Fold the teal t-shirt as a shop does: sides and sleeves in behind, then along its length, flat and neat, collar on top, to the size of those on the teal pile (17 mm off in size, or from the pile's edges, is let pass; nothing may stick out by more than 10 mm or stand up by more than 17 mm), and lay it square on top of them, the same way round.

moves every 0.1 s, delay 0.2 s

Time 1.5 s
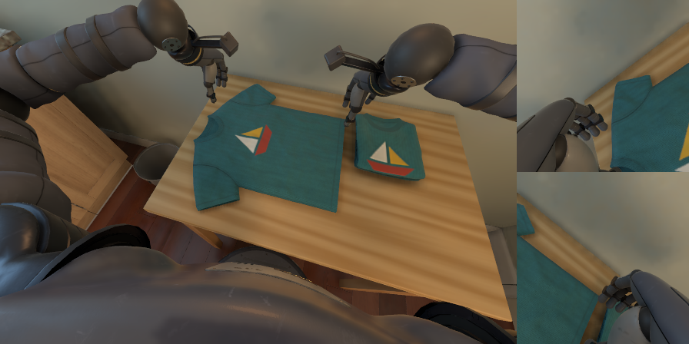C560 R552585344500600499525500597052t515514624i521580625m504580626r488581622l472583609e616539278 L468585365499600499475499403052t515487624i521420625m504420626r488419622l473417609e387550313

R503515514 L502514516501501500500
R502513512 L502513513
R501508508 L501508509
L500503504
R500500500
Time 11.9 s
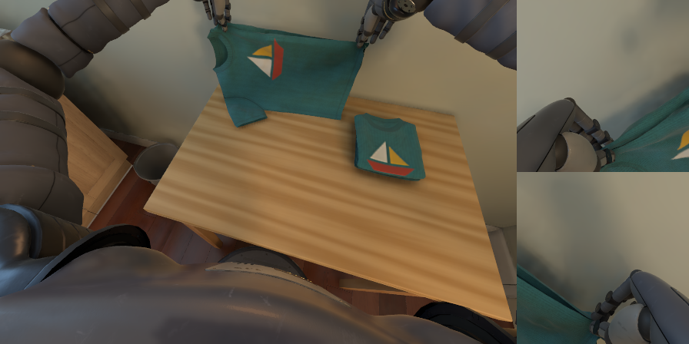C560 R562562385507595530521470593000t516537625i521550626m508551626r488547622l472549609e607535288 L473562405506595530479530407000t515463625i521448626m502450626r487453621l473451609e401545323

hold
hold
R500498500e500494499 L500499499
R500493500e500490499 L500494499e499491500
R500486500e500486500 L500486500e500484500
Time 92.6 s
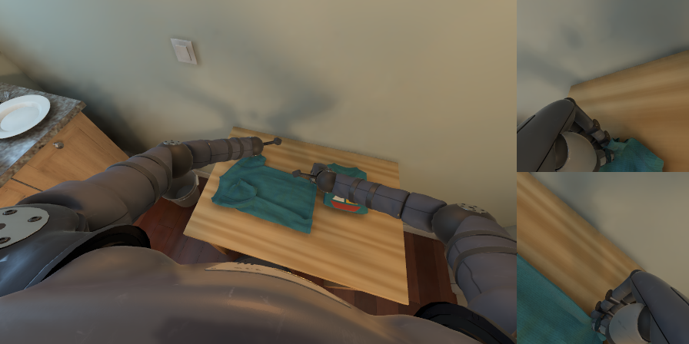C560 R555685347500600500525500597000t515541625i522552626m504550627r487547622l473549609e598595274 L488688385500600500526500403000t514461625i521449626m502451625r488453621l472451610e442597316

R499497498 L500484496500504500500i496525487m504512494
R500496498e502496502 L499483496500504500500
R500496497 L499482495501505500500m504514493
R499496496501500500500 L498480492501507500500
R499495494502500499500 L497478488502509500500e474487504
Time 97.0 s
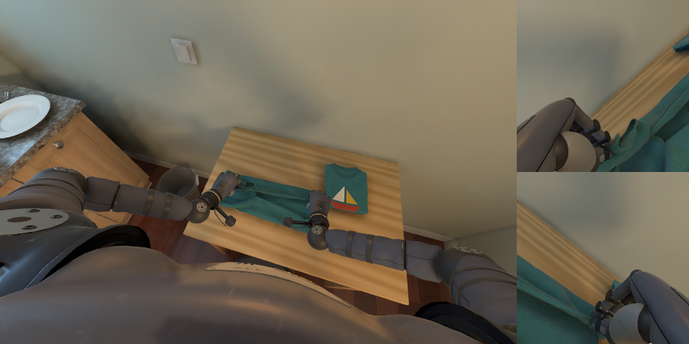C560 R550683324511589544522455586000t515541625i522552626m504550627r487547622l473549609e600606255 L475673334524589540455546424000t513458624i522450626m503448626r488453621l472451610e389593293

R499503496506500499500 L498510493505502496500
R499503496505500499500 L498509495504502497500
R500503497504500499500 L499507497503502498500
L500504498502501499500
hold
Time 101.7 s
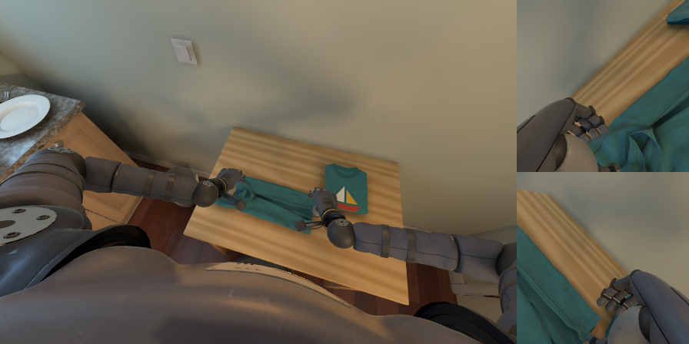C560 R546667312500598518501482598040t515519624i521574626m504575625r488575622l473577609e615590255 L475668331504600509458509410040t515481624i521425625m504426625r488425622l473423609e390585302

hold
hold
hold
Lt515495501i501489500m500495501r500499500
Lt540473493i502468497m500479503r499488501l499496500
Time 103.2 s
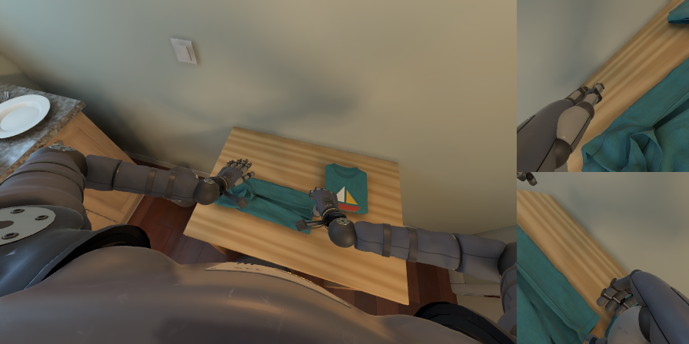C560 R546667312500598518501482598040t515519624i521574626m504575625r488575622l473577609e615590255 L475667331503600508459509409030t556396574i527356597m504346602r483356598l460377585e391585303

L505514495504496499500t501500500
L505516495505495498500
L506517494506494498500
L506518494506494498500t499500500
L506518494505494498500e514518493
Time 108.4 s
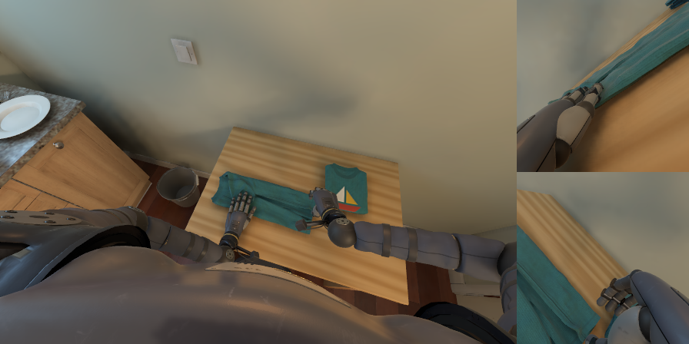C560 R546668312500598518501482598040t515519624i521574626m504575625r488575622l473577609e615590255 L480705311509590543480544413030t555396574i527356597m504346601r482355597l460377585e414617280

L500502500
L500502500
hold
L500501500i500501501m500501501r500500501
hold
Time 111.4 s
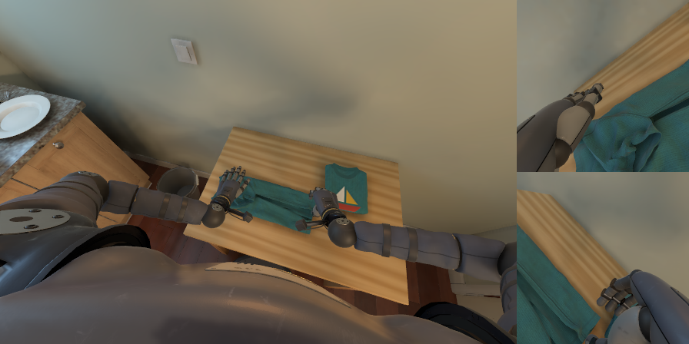C560 R546668312500598518501482598040t515519624i521574626m504575625r488575622l473577609e615590255 L473681329506597523479524405028t555396574i526360601m504347602r483355597l460377585e396598295

L499490499494506502500
L499488498493507502500
L498487499492508503500
L499486498491509504500
L499486498491509503500
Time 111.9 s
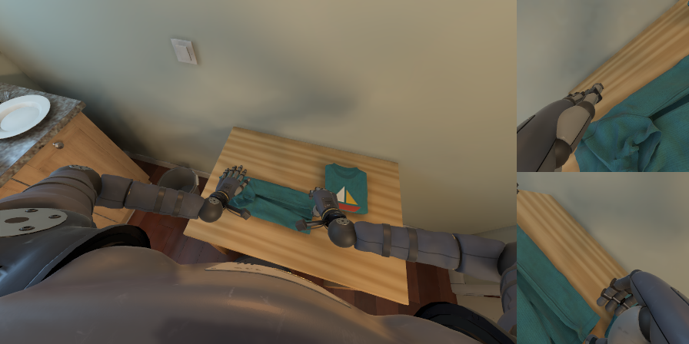C560 R546668312500598518501482598040t515519624i521574626m504575625r488575622l473577609e615590255 L473677328504599516471516406028t555396574i526360601m504347602r483355597l460377585e393594297

L499487498492508503500
L499489499493507503500
L500490499494506502500e498485510
L500494500496503501500
L500497500
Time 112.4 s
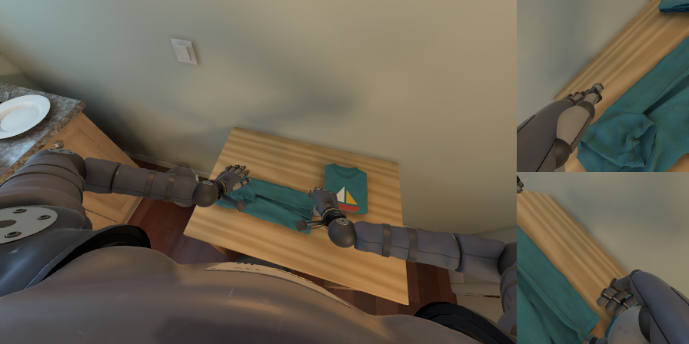C560 R546668312500598518501482598040t515519624i521574626m504575625r488575622l473577609e615590255 L472670327499600501456500410028t555396574i526360601m504347602r483355597l460377585e390585302

hold
hold
Li501496495
Lt506503502i500499499m500501501
Lt521524515i498509509m500508508r500503504l500501501
Lt519553534i496519516m500522516r502513513l502503505
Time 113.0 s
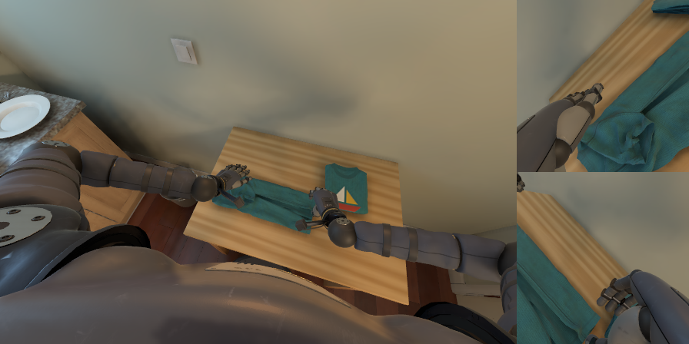C560 R546667312500598518501482598040t515519624i521574626m504575625r488575622l473577609e615590255 L472669327498600497454497411028t555396574i526359600m504347602r483355597l460377585e389582304

Lt491579544i496527519m500536519r503521517l505508509
Lt446589534i497525514m500534513r504531518l509515514
Lt444562516i498516508m500520506l509515512
Lt466534500m500510502r502514506
Lt490513497i500503501l502503502
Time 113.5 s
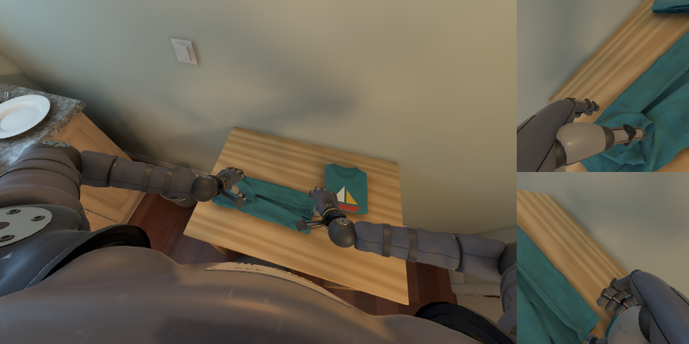C560 R546667312500598518501482598040t515519624i521574626m504575625r488575622l473577609e615590255 L472669327498600497454497411078t555478623i522387621m504383623r486379616l466386595e389582304

Lt493505498l501501501
R500499500 Lr500501500
hold
Re502503500 Le498502501
Re503506500 Le497505501
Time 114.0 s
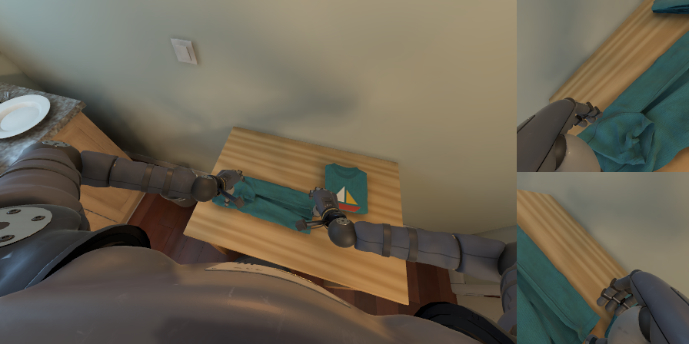C560 R546667312500598518501482598040t515519624i521574626m504575625r488575622l473577609e615590255 L472669327498600497454497411096t516512623i521395624m504393625r488393622l472395602e389582304

Re504507500 L500499500e496506501
Re504507501 Le496506501
R500499500e505509500 Le495508501
Re505511500 Le495509501
Re505511500 Le495510501
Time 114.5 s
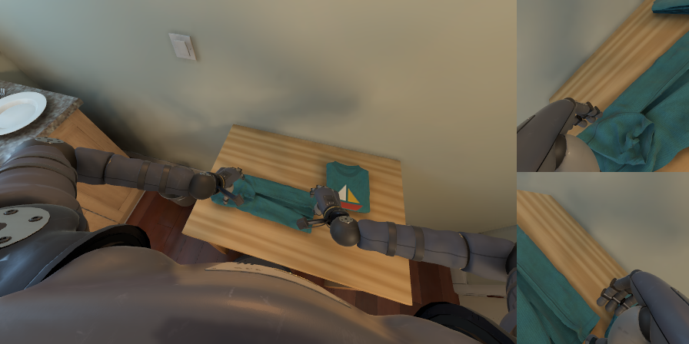C560 R546662312500598518501482598040t515519624i521574626m504575625r488575622l473577609e617587255 L472663327498600497454497411096t515512623i521394624m504393625r488393622l472396602e388580304

Re505511501 Le495510500
Re505511501 Le495510500
Re504512500 Le496510501
Re504512501 Le496510501
R500500500e504512501 Le496511500
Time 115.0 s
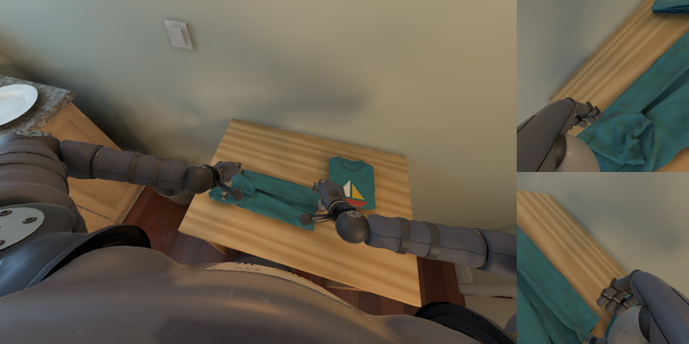C560 R546652312500598518501482598040t515519624i521574626m504575625r488575622l473577609e620583255 L472653326498600497454497411096t515512623i521394624m504393625r488393622l472396602e386575304

Re504512501 Le496511500
Re504512501 Le496511500
Re503512502 Le496511501
R500500500e503511502 L500500500e497510501
Re502509502 Le498509500
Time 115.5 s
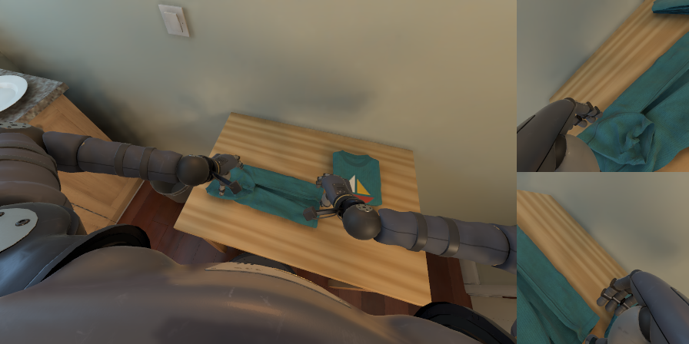C560 R546641312500598518501482598040t515519624i521574626m504575625r488575622l473577609e622579255 L472642327498600497454497411096t515512623i521394624m504393625r488393622l472396602e383570305

R500500500e502507501 Le498507500
Re501505501 L500501500
R500501500
hold
hold
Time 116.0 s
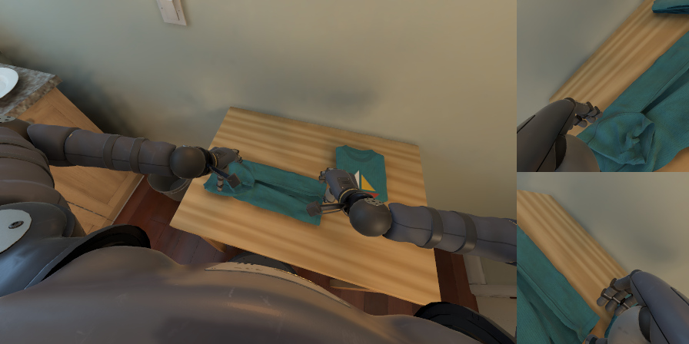C560 R546633312500598518501482598040t515519624i521574626m504575625r488575622l473577609e623575256 L472634327498600497454497411096t515512623i521394624m504393625r488393622l472396602e382566305

hold
hold
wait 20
R497500499499497500500t500498500i500502500m500501500r500501500l500502500 L500500502500504500500
R494500499499494500500t500490500i500510500m500510500r500510500l500510500 L501500505500507500500
R491500499499492499500t500482500i500518500m500518500r500516500l500514499 L502500507500508500500
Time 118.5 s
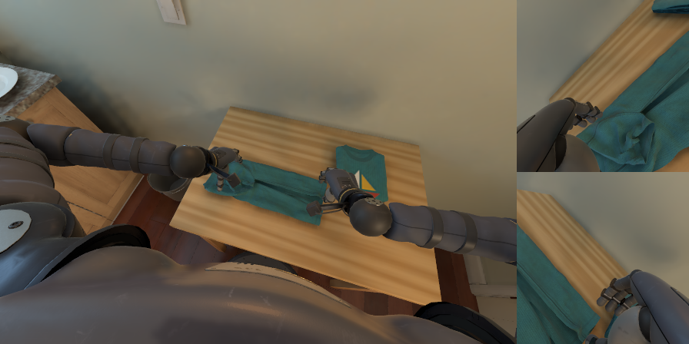C560 R546633312500598518501482598040t515519624i521574626m504575625r488575622l473577609e623575256 L472634327498600497454497411096t515512623i521394624m504393625r488393622l472396602e382566305

R490500499499491499500t500476500i500523500m500523500r500518500l500517496 L502500507500509500500
R488500500498489500500t500478498i500519499m500522499r500522500l500516494 L502500509500510499500
R487500500498488500500 L503500509500511499500
R485500499499487499500i500505499m500506500l500505498 L503501509501513499500
R484500499499487499500t500498500i500503499l500502499 L503501510501514499500
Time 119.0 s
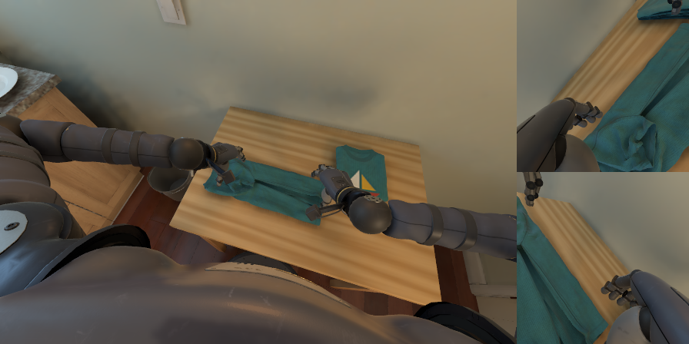C560 R542633312498599515486485598092t515494624i521600626m504600626r488598622l472598605e623574258 L473634330498600497441497419096t515512623i521394624m504393625r488393622l472396602e381564305

R482501500498486499500l500502499 L503501510500514500500
R481501501498485500500 L503501510500515500500
R479501501498484500500 L504502510500516499500
R478501501498484499500e492492521 L504502510501516499500
R476501501497483499500 L503502509501516499500
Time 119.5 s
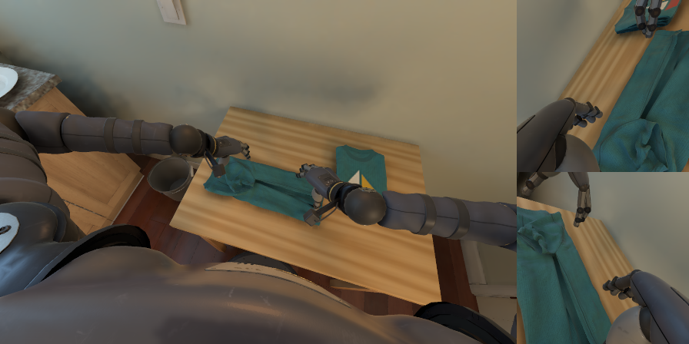C560 R532634312496599511461488591096t515488623i521605625m504606626r488606622l472604603e621572263 L475635335498600498422498437096t515512623i521394624m504393625r488393622l472396602e382560306

R475501502497483499500 L503502509501517499500
R474501502498484499500 L504502508501517499500e510487512
R473502502499485499500 L504502507500516500500e512488513
R472503503499486499500 L504502507500515500500
R471503503499487499500 L504504506500515500500
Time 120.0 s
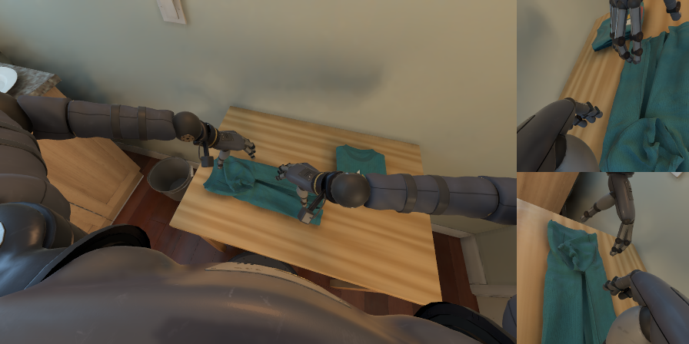C560 R519634312496600506435493576096t515488623i521605625m504606626r488606622l472605602e615568276 L477636340500600500407500464096t515512623i521394624m504393625r488393622l472396602e385555310

R470504503499488499500 L504505506500515500500
R470506504499488499500 L504505505500514500500
R471506504499489499500e472494524 L505505504500514500500
R471506504499489499500e471493523 L505505504500513500500
R471507504499489499500e470494521 L505505503500512500500
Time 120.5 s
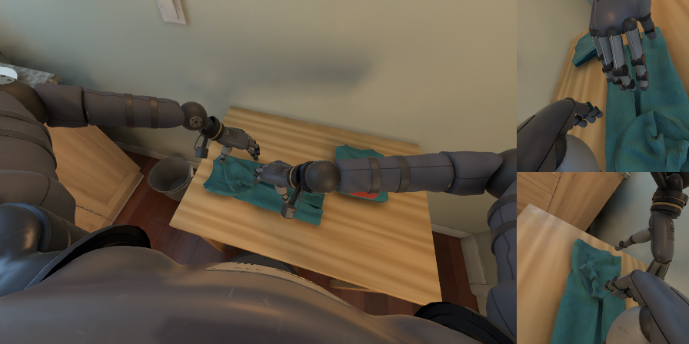C560 R504636314497600503418496558096t515488623i521605625m504606626r488606622l472605602e602566289 L479638344500600500400500490096t515512623i521394624m504393625r488393622l472396602e390555315

R472507504499490500500e471495518 L504505503500512500500
R474507504500491500500 L504505502500511500500
R476506504500492499500 L504505502501510500500
R478506503500492499500 L504505501501509500500
R479505503500493500500 L503504501500508500500
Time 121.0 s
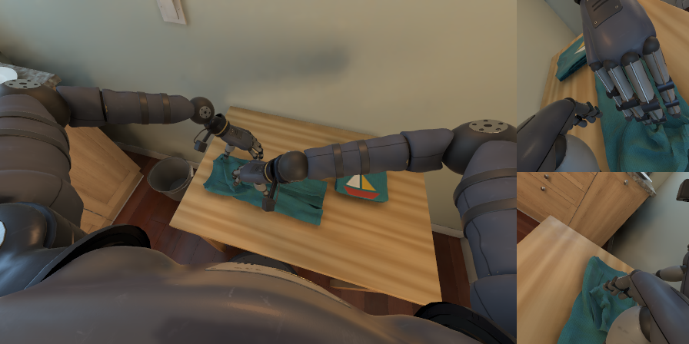C560 R489640316498600501409498541096t515488623i521605625m504606626r488606622l472605602e586563300 L482641346500600500401500513096t515512623i521394624m504393625r488393622l472396602e395559318

R481505503500494500500 L503504501500507500500
R485504503499495499500 L502504501500506500500
R491502502 L502502500
L501500500500501500500
hold
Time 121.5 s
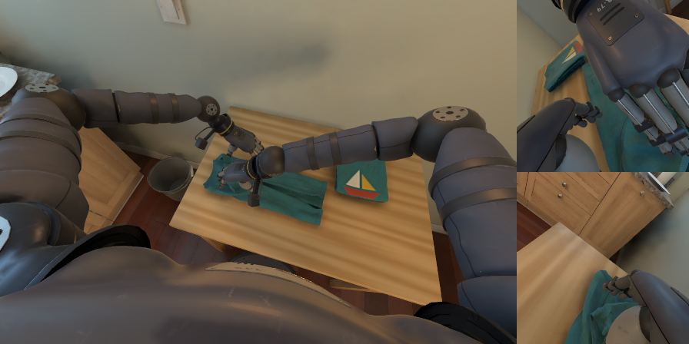C560 R478643318500600500404500529096t515488623i521605625m504606626r488606622l472605602e573560305 L483643346500600500404500528096t515512623i521394624m504393625r488393622l472396602e399562320

hold
hold
hold
hold
hold
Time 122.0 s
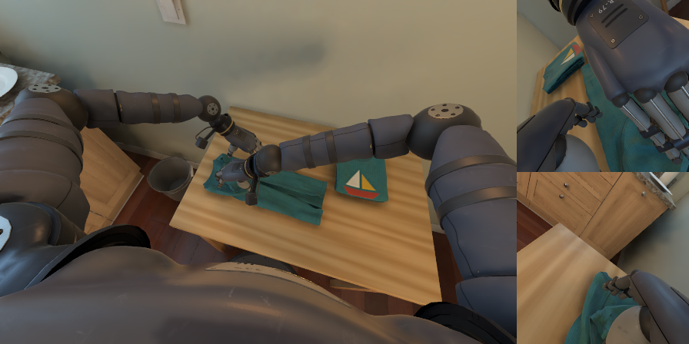C560 R477643318500600500404500529096t515488623i521605625m504606626r488606622l472605602e572560305 L484643346500600500404500528096t515512623i521394624m504393625r488393622l472396602e399562320

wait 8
R500502500 L500503500
R500505500 L500505499
R500508500 L500507499
R500509500501500501500 L500509499500500499500
R501510500 L500510499
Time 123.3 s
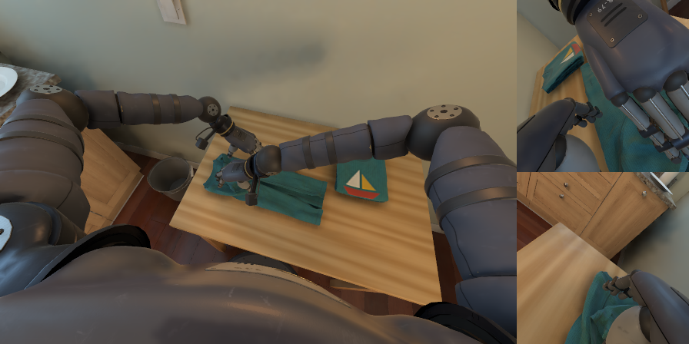C560 R477644318500600500404500529096t515488623i521605625m504606626r488606622l472605602e572561305 L484644346500600500404500528096t515512623i521394624m504393625r488393622l472396602e400563320

R501511501500500501500 L500510500
R500511501 L500511500e503504501
R500511500 L500511499500500499500e503504501
R500510500 L499510499
R500509500501500501500 L499509499
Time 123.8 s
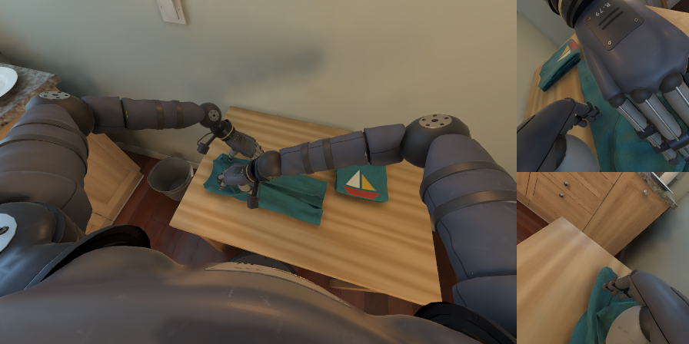C560 R477649318499600500404499529096t515488623i521605625m504606626r488606622l472605602e572565304 L484649346501600500404501528096t515512623i521394624m504393625r488393622l472396602e400566320

R500507500 L500508499
R501506501 L501506499
L500503500
hold
L499501500499500500500t501500500
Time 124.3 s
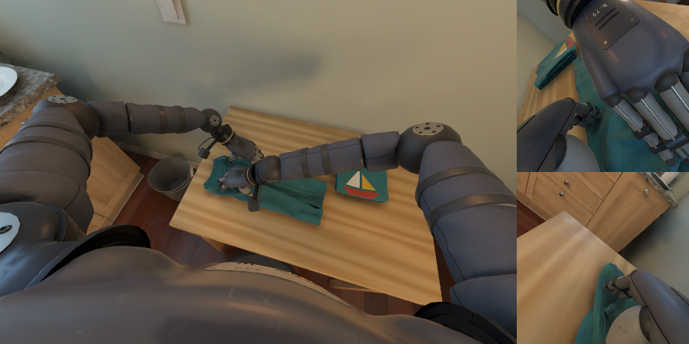C560 R477654319498600501404498529096t515488623i521605625m504606626r488606622l472605602e572569303 L483654346502600500404502528096t515512623i521394624m504393625r488393622l472396602e401568320

hold
Ri500502499
Rm501500499 L500501500
R500501499i500503499
L500501501m499501500
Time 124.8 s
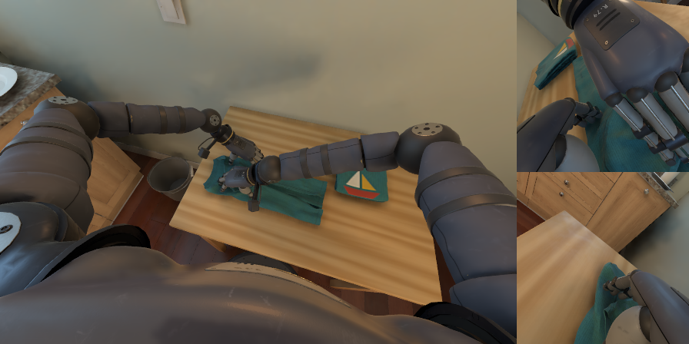C560 R477654319498600501404498529096t515488623i521604625m504606626r488606622l472605602e572569304 L483654346502600499404502528096t515512623i521394624m504393625r488393622l472396602e401569320

R500501498 L501501502
R500501497i500502499 L501501503
R499501496m500500501 L501501504
R499501496i500501500 L501501504t499499499
R499501496e498498501 L501501505t499498499
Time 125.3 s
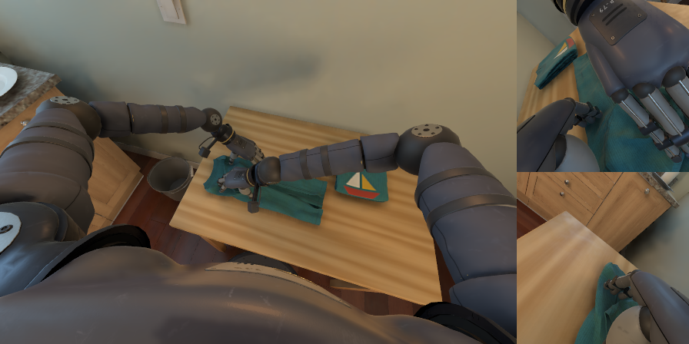C560 R477654318498600501404498529096t514488623i521606624m504607625r488606622l472605602e572570303 L484654346502600499404502528096t516512623i521394624m504394625r488393622l472396602e402569320

R499501495t502500500m500499500e498498501 L501501505t499498500
R498500495e500503499 L502501505t499497501
R498500495i500499500 L502500504t499497501
R498501495t503501500 L502500505
R499501496 L501501505t498497501
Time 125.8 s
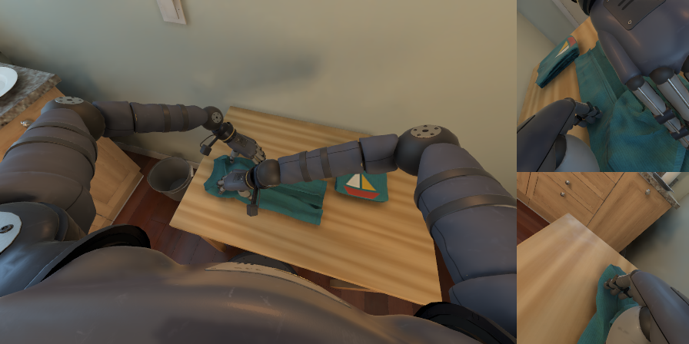C560 R477654316498600501404498529096t514487623i521607624m504606625r488606622l472605602e572570303 L484654348502600499404502529096t517511622i521394624m504394625r488393622l472396602e403569321

R499501497 L501501504
R499501497 L501501503t498499500
Lm500500501
Rt500501500i501499500 L500501502t497499500
Rt499500501
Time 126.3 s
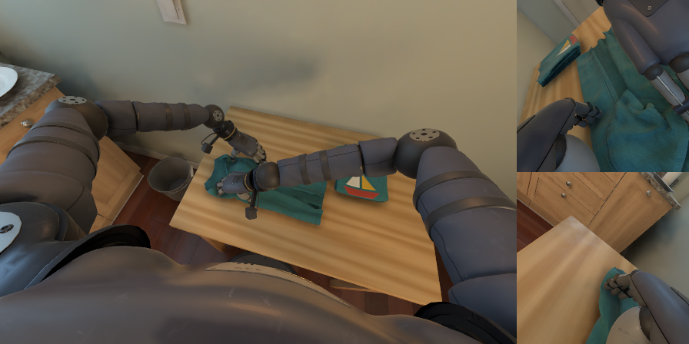C560 R476654314498600501404498529096t517488623i521606624m504606625r488606622l472605602e572572303 L485654350502600499404502528096t517509623i521394624m504394625r488393622l472396602e405570321

R500500500i500500501
Rm501500501
Rt499506502i500495502m501497501r500498500l500498501 Lt498495502i500504501m499503499r500503500l500501501
R500498500t499516501i500483501m500488500r500489500l500492504 L500499500t499483502i500516502m499511500r500511500l500508504
R500496500i500485501r500489500l500492504 L500496500t499485501i500516501m500512500r500512500
